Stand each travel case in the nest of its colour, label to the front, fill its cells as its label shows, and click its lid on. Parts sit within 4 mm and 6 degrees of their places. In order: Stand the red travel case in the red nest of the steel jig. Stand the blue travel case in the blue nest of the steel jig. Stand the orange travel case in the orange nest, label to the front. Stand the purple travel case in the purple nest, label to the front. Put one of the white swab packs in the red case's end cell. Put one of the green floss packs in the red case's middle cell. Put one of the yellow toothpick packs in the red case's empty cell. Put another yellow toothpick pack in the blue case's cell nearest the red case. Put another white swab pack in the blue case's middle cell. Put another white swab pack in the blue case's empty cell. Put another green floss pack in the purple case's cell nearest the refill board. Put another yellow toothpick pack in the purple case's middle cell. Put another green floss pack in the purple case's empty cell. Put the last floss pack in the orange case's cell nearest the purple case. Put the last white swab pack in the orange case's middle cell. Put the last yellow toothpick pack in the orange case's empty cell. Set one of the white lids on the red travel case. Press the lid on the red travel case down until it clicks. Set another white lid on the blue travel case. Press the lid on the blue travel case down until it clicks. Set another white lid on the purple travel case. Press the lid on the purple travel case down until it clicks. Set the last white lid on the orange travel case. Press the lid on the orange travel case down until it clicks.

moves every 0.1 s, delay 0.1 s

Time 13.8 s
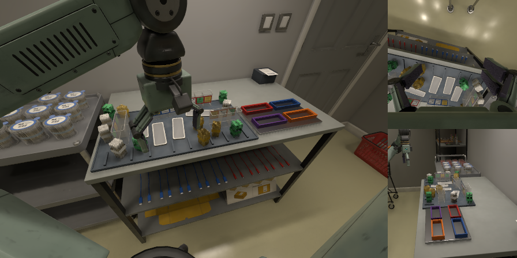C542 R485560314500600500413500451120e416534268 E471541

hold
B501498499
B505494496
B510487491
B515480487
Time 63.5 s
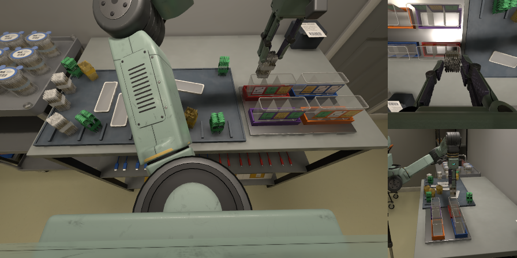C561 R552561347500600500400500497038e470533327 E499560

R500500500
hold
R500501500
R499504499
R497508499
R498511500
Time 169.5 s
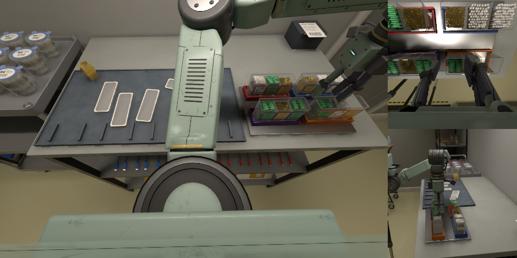C560 R590577327500600500600500502055e502535333 E499560

R445498512500505501500
R446498512499506501500
R446499513499506500500
R446499513500506500500
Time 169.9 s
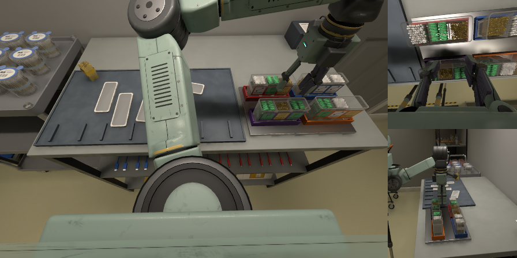C560 R566577332500600500600500494055e478538332 E499560

R445500513500507501500e450506483
R445500513499507501500e452500477
R445500513499506501500e454503475
R446499513500506501500e457499471
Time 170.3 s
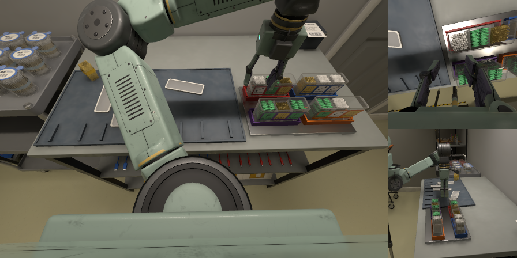C561 R543577337501600500599499484055e456541324 E499560

R446500513500506501500e459498468
R445500512500506501500e461495464
R446500512500506501500e466501467
R447499513500506501500e470501467
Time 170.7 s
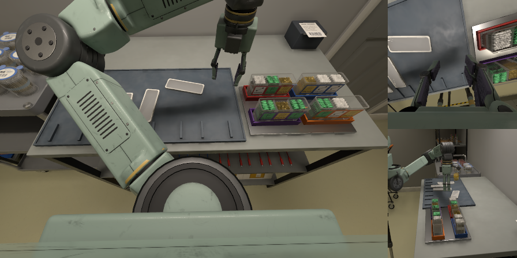C560 R519576342500600500597500475055e438541310 E499560

R445500513500507500500e473500466
R445500513500507500500e477496465
R447500513500506501500e481496468
R447500513500506501500e484503474
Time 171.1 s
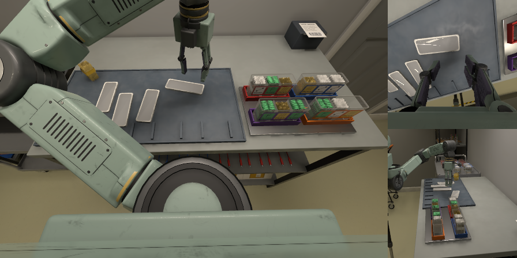C560 R495576348501600500594499465055e426541295 E499560

R446500513500506501500e486501474
R445500512500506501500e489497474
R446499512500506501500e491500479
R445500513500506500500e492504484
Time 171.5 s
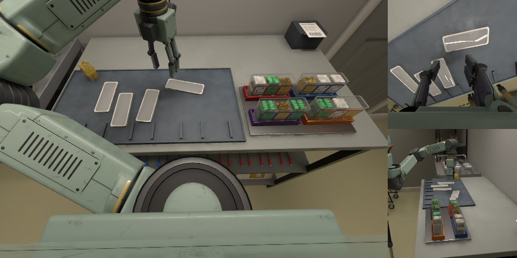C561 R472576353500600500590500457055e420541284 E499560

R446501514500506500500e495496484
R446501513501507501500e497495487
R447500512501507501500
R445500513500506501500
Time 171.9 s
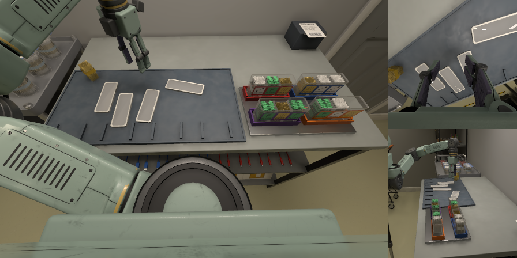C560 R448577358501600500586499449055e418541277 E499560

R446501514500506501500
R447501513501506501500
R446501513501505501500
R447501513500504501500
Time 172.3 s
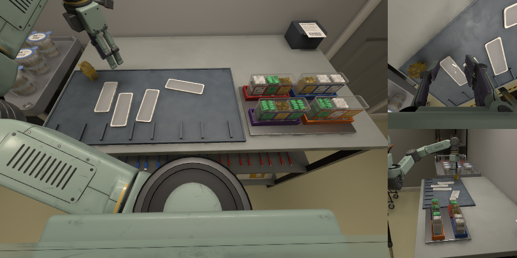C561 R424577363501600500581499441055e417543278 E499560

R448502514500503501500
R456503512
R467504509
R482503505
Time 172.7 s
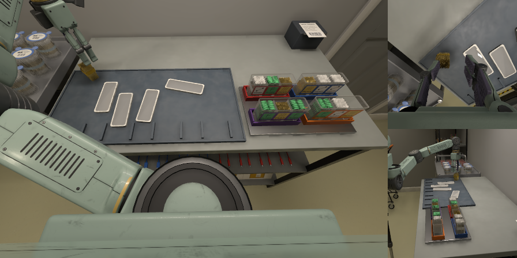C561 R402578368501600499578499438055e419545284 E499560

R494501503
R500500502
hold
hold
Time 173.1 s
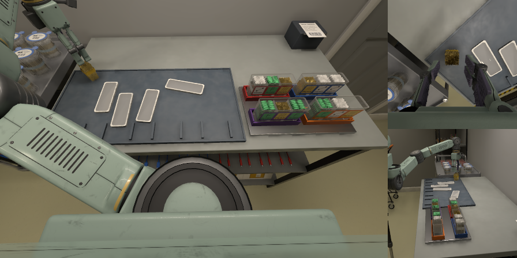C560 R397578369500600500578500438055e420545287 E499560

R500507500
R499513500
R499516500
R500514500
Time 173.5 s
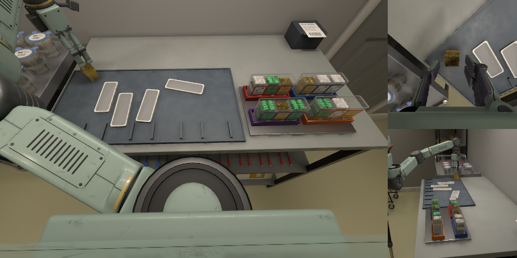C560 R397581369500600500578500438055e419546286 E499560

R500511500
R500507500
R501503500
hold
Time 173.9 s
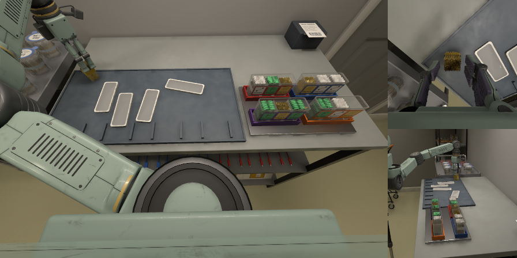C561 R397586369500600500578500438055e418549285 E499560

hold
R500500500500501500481
hold
hold
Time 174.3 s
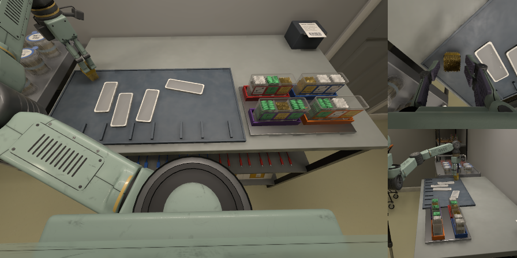C561 R397586369500600500578500437055e418549285 E499560

hold
hold
hold
R500498500
R501491500
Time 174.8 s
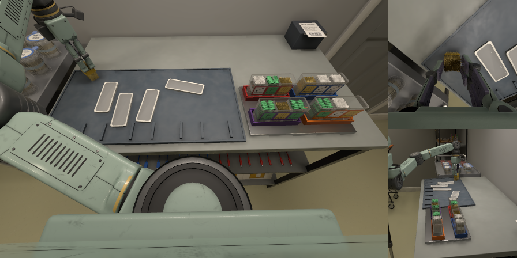C561 R397586369500600500578500437038e418549285 E499560

R505481499
R515471497
R527464494500499500500
R538466492500498500500
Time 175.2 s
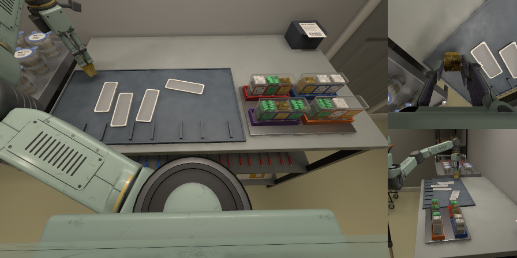C561 R400579369500600500578500437038e419545285 E499560

R545473490500498500500
R549481489500497499500
R552485488500495499500
R552489488499495499500
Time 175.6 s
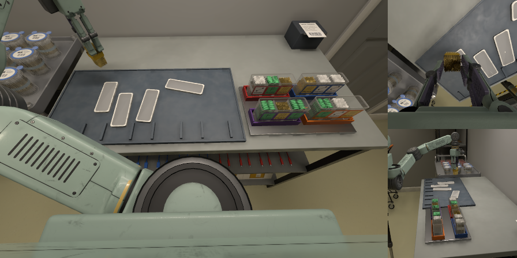C561 R419567365499600501580501440038e420538280 E499560

R553491488499495499500
R554494489500494499500
R555495488500494499500
R555497488499494499500
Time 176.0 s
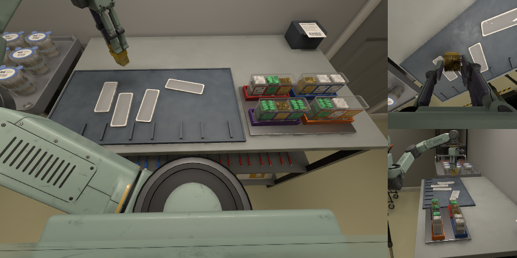C561 R441562360499600501585501447038e421534278 E499560

R555498489499494499500
R555499489500494499500
R554499488500494499500
R555500488500494499500e512490512
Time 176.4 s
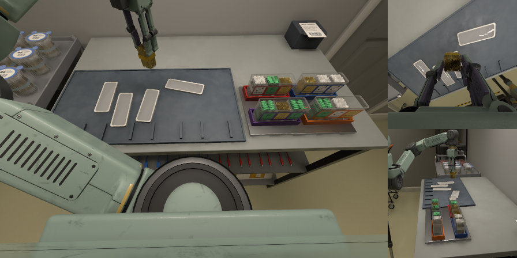C561 R465561355499600500589501454038e424529280 E499560

R553500489500494499500e510500521
R554500489500494499500e512500524
R553500489499494499500e515499526
R554500488500494500500e518499528
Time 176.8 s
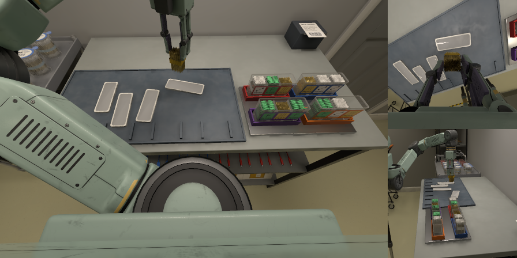C561 R489561350500600500593501463038e429527288 E499560

R554500488500495500500e520502531
R554500488500495499500e524501531
R553500489500494499500e527502532
R553500489500494499500e531500531
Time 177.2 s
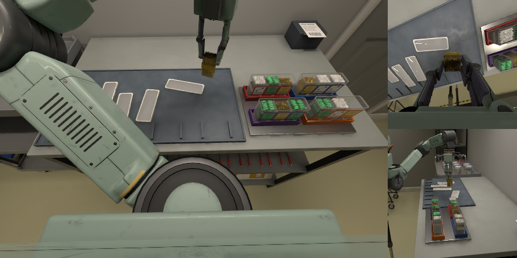C561 R512561345499600500596501470038e438526301 E499560

R554500489500494499500e534502532
R554500488500494499500e538501530
R554500488500494500500e542503530
R554500488500494500500e544502527
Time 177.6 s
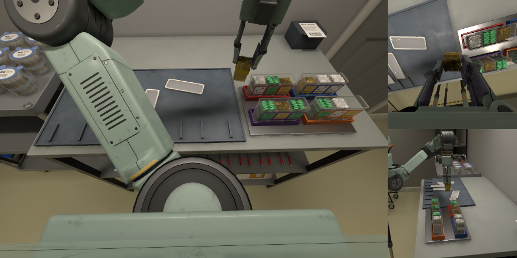C561 R535561341500600500598500479038e453527314 E499560

R554500489500495499500e545498521
R553500489500495499500e547502520
R552501488500494499500e548502516
R554501488500494499500e549498510
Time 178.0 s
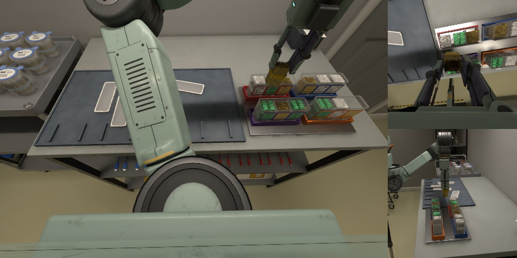C560 R559561336499600500599501488038e474527325 E499560

R554500489501494499500e552504510
R554500489501494499500e554505507
R553501489500495499500e551500501
R554501488500496500500e552497495
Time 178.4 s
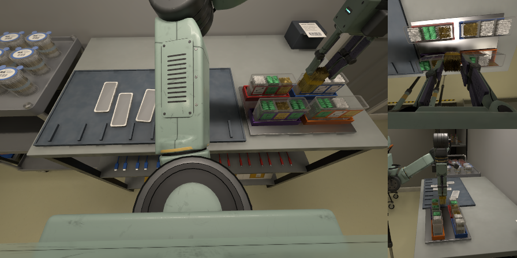C561 R582561331500600500600500497038e496528329 E499560

R554501488501496499500e552498492
R553502489501497499500
R550502490500498499500
R538503493
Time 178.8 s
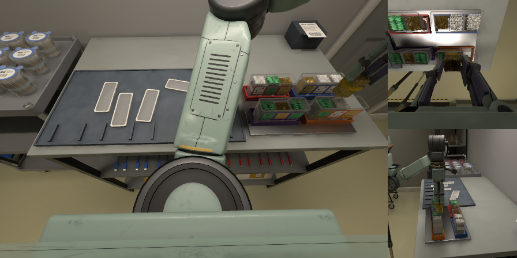C561 R605562326499600500600501502038e520527326 E499560

R525504496
R512503499
R504501500
hold
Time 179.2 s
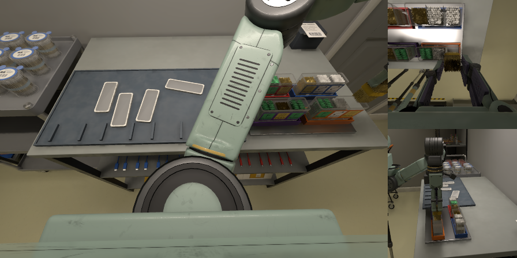C561 R617563323499600500600501503038e531529322 E499560

hold
hold
R500504501
R501508502
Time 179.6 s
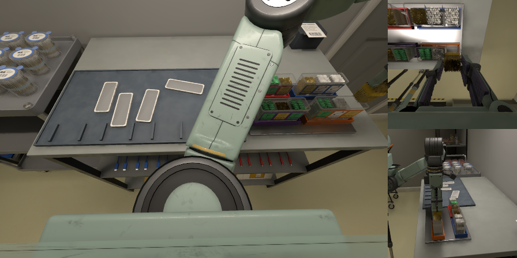C561 R617564324500600500600500503038e531529323 E499560

R501511502
R500513500
R500517499
R500520500
